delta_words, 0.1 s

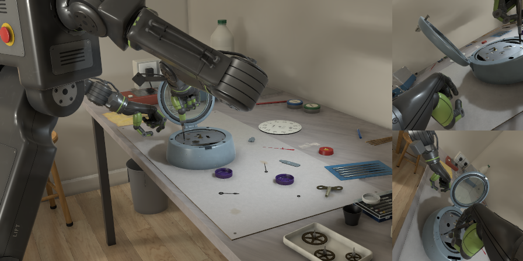R -51 428 1309, 12 99 9, 1 -9 100, 0, tips 18 36 106, 19 53 108, 6 45 63, -10 43 55, -22 42 50. L -152 529 1490, 36 93 -8, -88 31 -36, 3, tips 17 -34 107, 18 -60 107, 6 -43 74, -10 -40 66, -21 -39 59. Base. Camera 554, -1 33 94, 100 4 0

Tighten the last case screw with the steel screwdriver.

R left 2 down 4 open 1t501513493i503487491m500500500r500500500l500500500 L right 0 open 1t500500500i500500500m500500499r500500500l500500500 B500500500
